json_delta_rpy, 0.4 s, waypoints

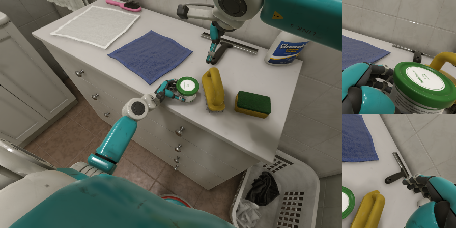R 407 81 200, 0 7 -100, 98 18 2, 63, tips 10 -14 78, 14 76 77, 3 79 77, -8 82 73, -19 79 60. L 404 138 34, 51 -80 -32, -86 -50 -12, 50, tips 9 1 83, 13 -61 83, 3 -58 83, -9 -55 80, -18 -54 72. Camera 100 31 404, 48 23 -85, 43 -90 0

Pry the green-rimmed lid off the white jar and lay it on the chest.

{"right": {"position": {"x": -0.6, "y": 36.6, "z": -83.3}, "rotation": {"roll": 3.6, "pitch": -0.8, "yaw": 9.2}, "thumb": {"thumb_x": 0.1, "thumb_y": -5.6, "thumb_z": -3.0}, "index": {"index_x": -0.2, "index_y": 5.0, "index_z": -2.9}, "middle": {"middle_x": 0.0, "middle_y": 3.4, "middle_z": -1.4}, "ring": {"ring_x": 0.0, "ring_y": -0.1, "ring_z": 0.1}, "little": {"little_x": -0.7, "little_y": 0.7, "little_z": -0.5}}, "left": {"position": {"x": 0.2, "y": 0.2, "z": -8.7}, "rotation": {"roll": 0.0, "pitch": -0.1, "yaw": 0.0}, "grip": 0.56, "thumb": {"thumb_x": 4.4, "thumb_y": -46.0, "thumb_z": -10.2}, "index": {"index_x": 0.5, "index_y": 26.2, "index_z": -4.7}, "middle": {"middle_x": -0.1, "middle_y": 13.4, "middle_z": -2.1}, "ring": {"ring_x": 0.3, "ring_y": 4.7, "ring_z": -0.2}, "little": {"little_x": -0.1, "little_y": 0.2, "little_z": 0.0}}}
